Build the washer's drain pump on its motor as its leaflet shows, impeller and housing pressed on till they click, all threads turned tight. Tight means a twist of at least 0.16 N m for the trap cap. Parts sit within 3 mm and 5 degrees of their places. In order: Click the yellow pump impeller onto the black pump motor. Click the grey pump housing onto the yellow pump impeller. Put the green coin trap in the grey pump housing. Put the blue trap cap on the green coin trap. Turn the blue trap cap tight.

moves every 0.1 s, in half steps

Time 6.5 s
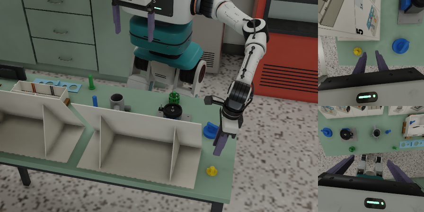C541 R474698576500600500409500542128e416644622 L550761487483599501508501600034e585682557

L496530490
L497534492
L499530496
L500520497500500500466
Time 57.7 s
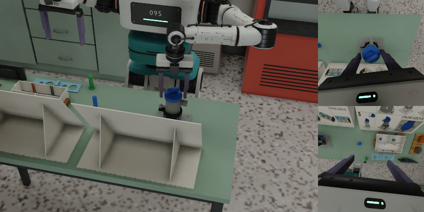C541 R410698567500600500404500528128e370662622 L512740537500600500600500506078e587675541

L500500500500384500500
L500500500500384500500e499482504
L500500500500386500500
L500500500500386500500
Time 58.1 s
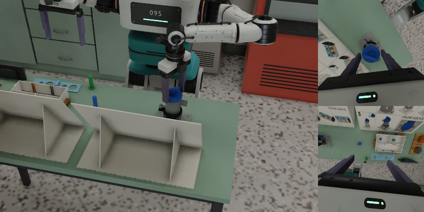C541 R410698567500600500404500528128e370662622 L512740537500600500559500580078e587671542

L500500500500384500500e499484504
L500500500500384500500
L500500500500386500500e499482504
L500500500500386500500
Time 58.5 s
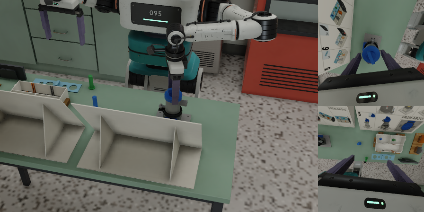C541 R410698567500600500404500528128e370662622 L512740537500600499476501597078e587667543

L500500500500384500500e500482506
L500500500501386501500
L500500500501396501500
L500500500500410500460e497482506
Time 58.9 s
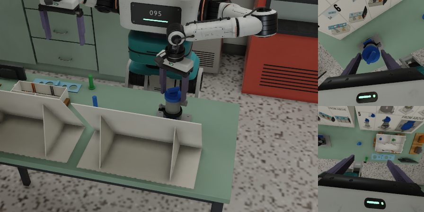C541 R410698567500600500404500528128e370662622 L512740537500600500412500547078e587665544

L499500501500446500460
L500500500500482500460
hold
L500500500500500500460
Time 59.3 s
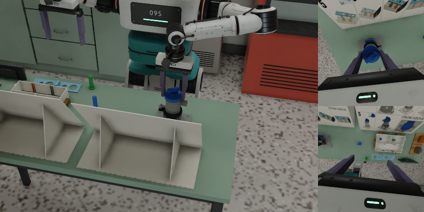C541 R410698567500600500404500528128e370662622 L512740537500600500403500525067e586663545

L500500500500500500490
L500500500500500500490
L500500500500500500490
hold
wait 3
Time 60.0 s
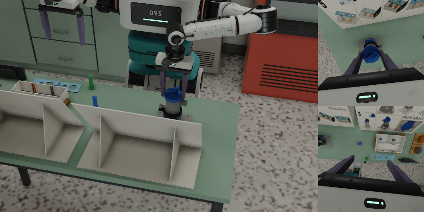C541 R410698567500600500404500528128e370662622 L512740537500600500403500525067e586663545

L500502500500538500504
L500504500500578500500
L500504500500598500500e503516494
L500504500500604500500
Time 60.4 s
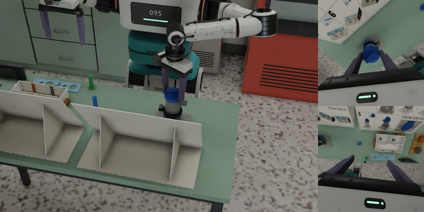C541 R410698567500600500404500528128e370662622 L512740537500600500432500573067e586665544

L500504500500606500500
L500504500500606500500e501516496
L500504500500608500500
L500504500500608500500
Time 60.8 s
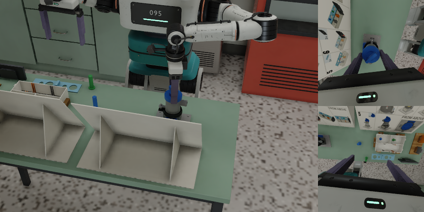C541 R410698567500600500404500528128e370662622 L512740537500600500506500600067e587669543

L500504500500606500500e500512497
L500504500500606500500
L500504500500608500500
L500504500500608500500e500510497
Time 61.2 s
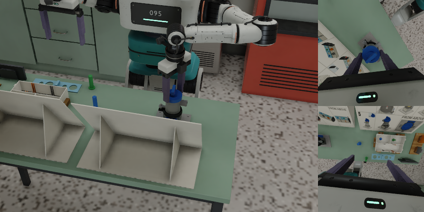C541 R410698567500600500404500528128e370662622 L512740537500600500576500565067e587672542

L500504500500606500500
L500504500500606500500
L499504499500608500500
L499504499500606500500e497510497
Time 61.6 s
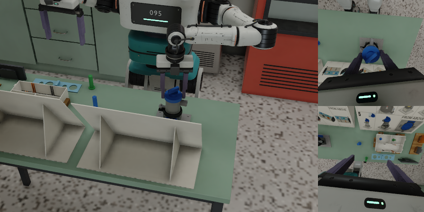C541 R410698567500600500404500528128e370662622 L512740537500600500600500491067e587675541

L499504499500596500500
L499504499500586500500
L499504499500572500500
L499504499500556500500
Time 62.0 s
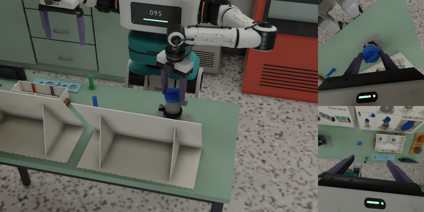C541 R410698567500600500404500528128e370662622 L512740537500600500578500437067e587677541

L499504499500542500500
L499504499500530500500
L499504499500516500500
hold
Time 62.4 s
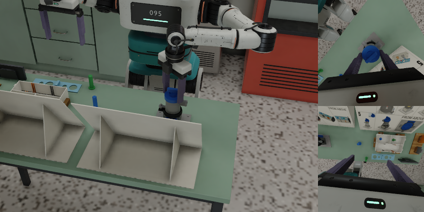C541 R410698567500600500404500528128e370662622 L512740537500600500566500425067e587678541

hold
L500500500500500500500
hold
hold
hold
L500500500500500500517
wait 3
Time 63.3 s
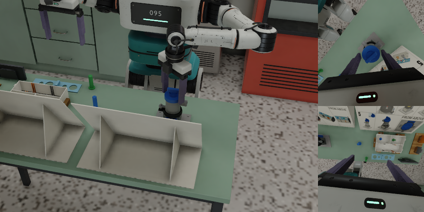C541 R410698567500600500404500528128e370662622 L512740537500600500566500425084e587678541

hold
hold
L500496500
L500486500500502500500
L501470501
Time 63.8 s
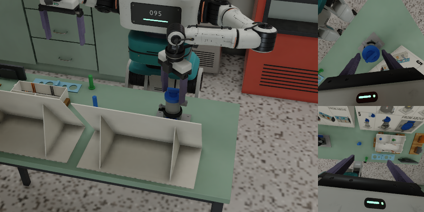C541 R410698567500600500404500528128e370662622 L512739537500600500565500424084e587677541

L501446501
L506428509499500499500
L518420527
L535426550e528462523
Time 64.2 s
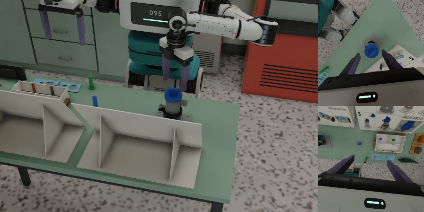C541 R410698567500600500404500528128e370662622 L514725539500600499565499424084e588671542

L548446568e544468530
L552468575e547482530
L548480565e540492526
L537486551e532494521
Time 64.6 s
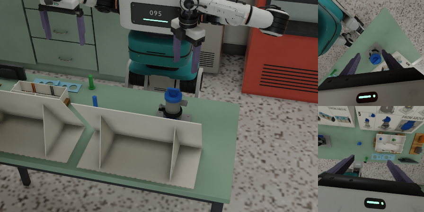C541 R410698567500600500404500528128e370662622 L523716553500600499565499424084e597666549

L525492537
L515496521
hold
L501500501
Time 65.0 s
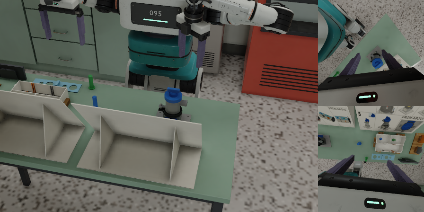C541 R410698567500600500404500528128e370662622 L528714559500600499565499424084e600666551

hold
hold
hold
hold
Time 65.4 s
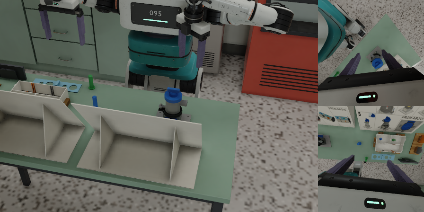C541 R410698567500600500404500528128e370662622 L528714559500600500565500424084e600666551

hold
hold
hold
hold
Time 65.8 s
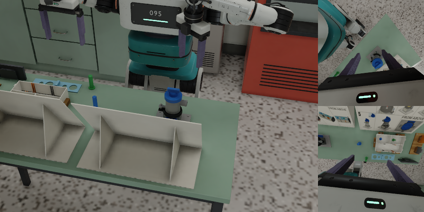C541 R410698567500600500404500528128e370662622 L528714559500600500565500424084e600666551

done
